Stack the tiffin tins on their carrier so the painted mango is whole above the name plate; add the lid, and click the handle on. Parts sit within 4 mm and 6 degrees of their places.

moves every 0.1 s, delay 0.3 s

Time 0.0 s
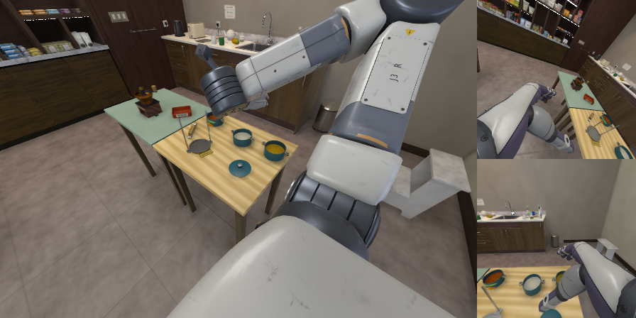C546 R499560370481574565582476551096t515488623i521606624m504606625r487607622l472604602e564506336 L372543297546550574586496449096t515512623i521394624m504394625r487393622l472396602e384591209 E448545

hold
Rt500499499i500502499
Rt500492497i500509496m500505498r500503499
Rt499485492i500515491m500514492r500509495l499505497
Rt501480487i500522485m500516489r500515490l499511492
Rt501483487m500515488r500517488l498518484
Rt499491491i500509491r500511491l499513487
Rt500495495i500504495m500508493r500508494
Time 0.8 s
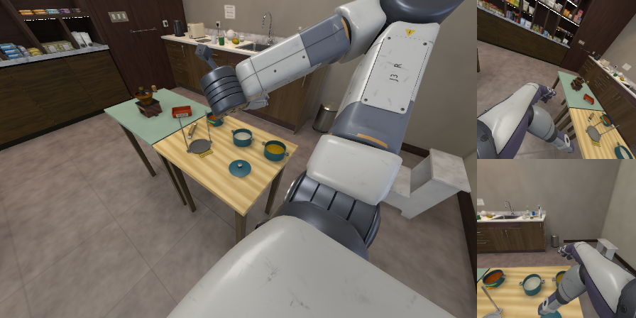C546 R499560370481574565582476551096t515481620i521613621m504612623r487610620l472605602e564506336 L372543297546550574586496449096t515512623i521394624m504394625r487393622l472396602e384591209 E448545

Rt500498497m500505496r500506495l499505495
Ri500502499l499502497
R496504506498501501500l500501499e496495499
R491511515494502503500e489488497
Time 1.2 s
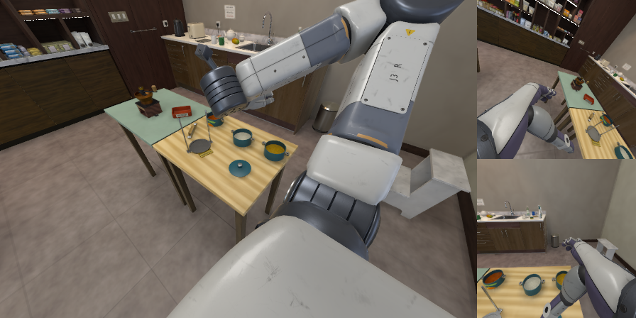C546 R499560370481574565582476551096t515465607i521629607m504628609r487628607l470622587e564506336 L372543297546550574586496449096t515512623i521394624m504394625r487393622l472396602e384591209 E448545

R482522529488504507500e483488500
R474530541484505512500e482501511
R471536549481505516500l500501499
R471537550481504520500
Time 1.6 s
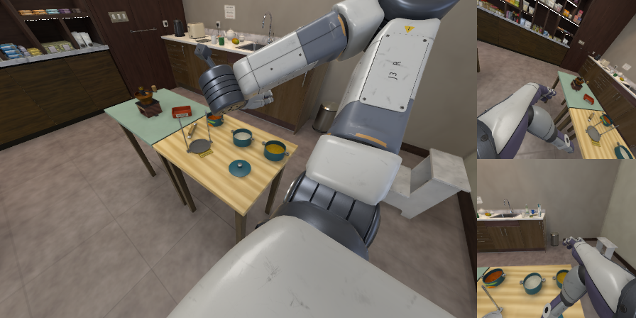C546 R498561372481575563583479551096t515463606i521630607m504630608r487631605l470624584e562504335 L372542297545550574586496449096t515512623i521394624m504394625r487393622l472396602e383591209 E448545

R475535547482502522500
R478531543483501524500
R482527537484500525500
R485525532486500526500
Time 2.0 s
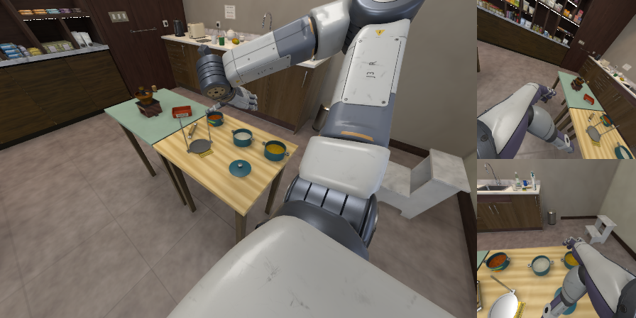C546 R487575388469583545588507547096t515463606i521630607m504630608r487631605l469625584e556509341 L372543297546550574586496449096t515512623i521394624m504394625r487393622l472396602e384591209 E448545

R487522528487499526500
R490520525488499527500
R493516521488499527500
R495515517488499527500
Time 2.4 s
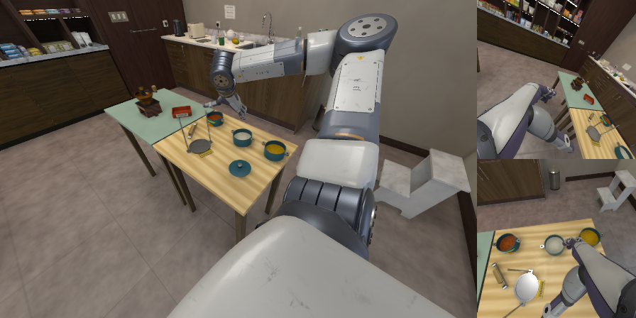C546 R478586403442577528580545540096t515463606i521630607m504630608r487631605l469625584e560522348 L372543297545550574586496449096t515512623i521394624m504394625r487393622l472396602e384591209 E448545

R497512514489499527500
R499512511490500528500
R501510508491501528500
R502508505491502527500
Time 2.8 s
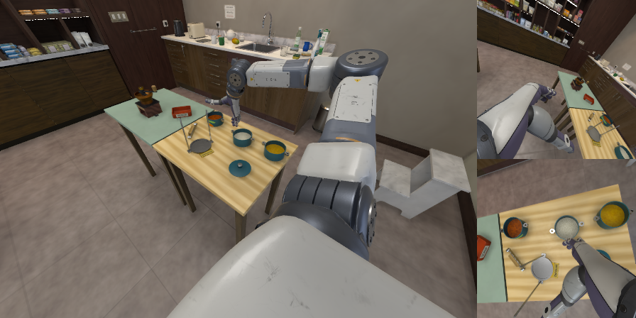C546 R474592411418555516557576531096t515463606i521630607m504630608r487631605l469625584e566536349 L372543297546550574586496449096t515512623i521394624m504394625r487393622l472396602e384591209 E448545

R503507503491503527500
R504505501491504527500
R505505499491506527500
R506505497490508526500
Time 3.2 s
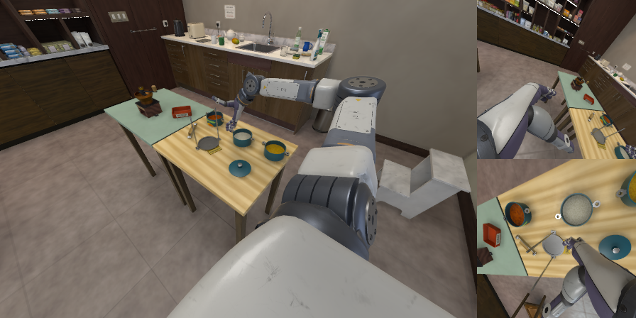C546 R473595415403523511525595519096t515463606i521630607m504630608r487631604l469625584e572549347 L372543297546550574586496449096t515512623i521394624m504394625r487393622l472396602e384591209 E448545

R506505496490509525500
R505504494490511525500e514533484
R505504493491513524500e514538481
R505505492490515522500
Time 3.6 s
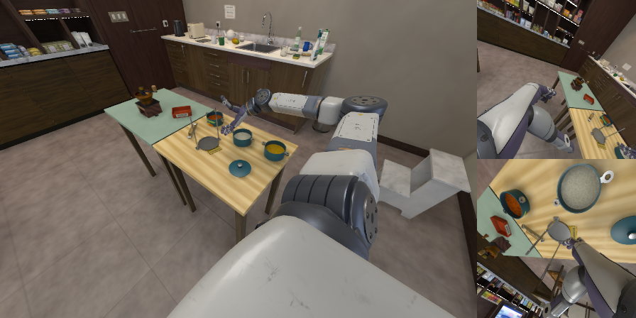C546 R475595415402489519490599506096t515463606i521630607m504630608r487631604l469625584e578559343 L372543297546550574586496449096t515512623i521394624m504394625r487393622l472396602e384591209 E448545

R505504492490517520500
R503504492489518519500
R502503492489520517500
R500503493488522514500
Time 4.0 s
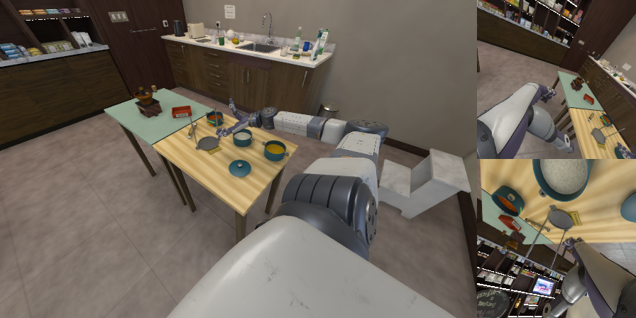C546 R478596413418460541456590498096t515463606i521630607m504630608r487631604l469625584e584577334 L372542297546550574586496449096t515512623i521394624m504394625r487393622l472396602e384591209 E448545

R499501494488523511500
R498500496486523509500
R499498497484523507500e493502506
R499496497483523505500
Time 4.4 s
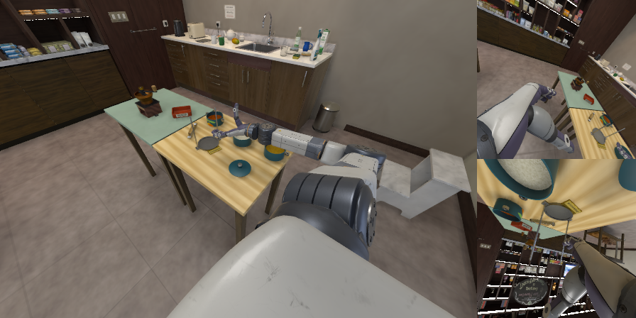C546 R479597411443453567437578500096t515463606i521630607m504630608r487631604l469625584e585589327 L372542297546550574586496449096t515512623i521394624m504394625r487393622l472396602e384591209 E448545

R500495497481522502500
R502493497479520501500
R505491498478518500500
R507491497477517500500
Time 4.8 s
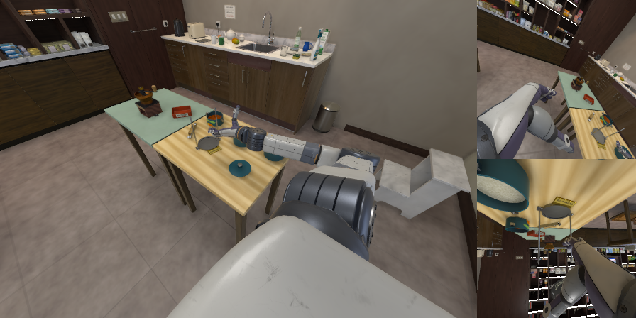C546 R480597411468464587431572505096t515463606i521630607m504630608r487631604l469625584e583589329 L372543297546550574586496449096t515512623i521394624m504394625r487393622l472396602e384591209 E448545

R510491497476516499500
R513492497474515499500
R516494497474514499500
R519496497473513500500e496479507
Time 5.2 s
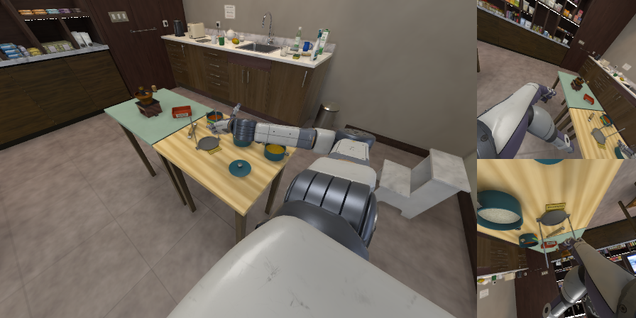C546 R482595410492491599432573501096t515463606i521630607m504630608r487631604l469625584e578577339 L372543297545550574586496449096t515512623i521394624m504394625r487393622l472396602e384591209 E448545

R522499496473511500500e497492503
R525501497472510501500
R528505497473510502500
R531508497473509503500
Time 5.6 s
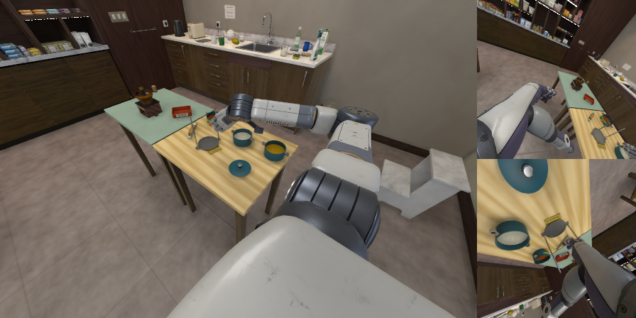C546 R490594408513530594431571487096t515463606i521630607m504630608r487631604l469625584e576564345 L372543297546549574586496449096t515512623i521394624m504394625r487393622l472396602e384591209 E448545

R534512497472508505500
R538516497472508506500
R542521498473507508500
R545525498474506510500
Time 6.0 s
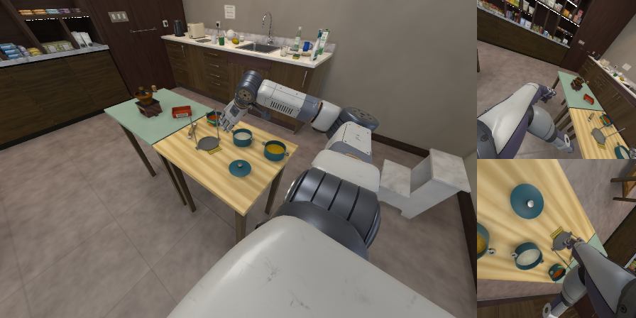C546 R500596407521559578428563472096t515463606i521630607m504630608r487631604l469625584e576568344 L372543297546549574586496449096t515512623i521394624m504394625r487393622l472396602e384591209 E448545

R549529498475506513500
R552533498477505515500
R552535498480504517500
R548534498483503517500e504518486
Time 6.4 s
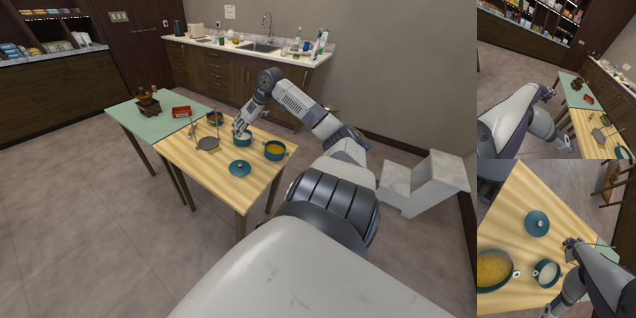C546 R518606404517588545417538458096t515463606i521630607m504630608r487631604l469625584e577584338 L372543297546549574586496449096t515512623i521394624m504394625r487393622l472396602e384591209 E448545

R540529499488502515500e507506490
R531523499491501511500e507499494
R520514500495501507500e504498497
R511508500497501504500
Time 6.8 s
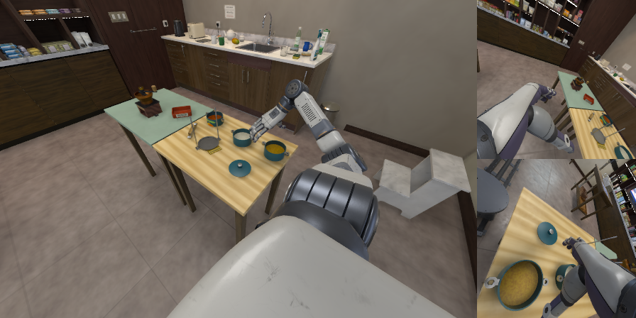C546 R537620402496598519410505456096t515463606i521630607m504630608r487631604l469625584e578592332 L372542297546549574586496449096t515512623i521394624m504394625r487393622l472396602e384591209 E448545

R505503500
hold
hold
hold
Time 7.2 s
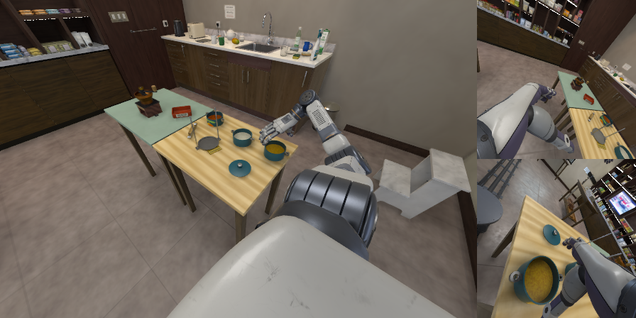C546 R544625402486598513410493457096t515463606i521630607m504630608r487631604l469625584e579592331 L372542297546549574586496449096t515512623i521394624m504394625r487393622l472396602e384591209 E448545

R500507500t500505505i500494505m500495505r500494505l501497504
R501514500
R501522499i500494504m500495504r500494505l501497504
R501525500t500503502i500495504m500494504r500495504l501496505
R500525500t500502502i500495504m500495504r500495504l501495505
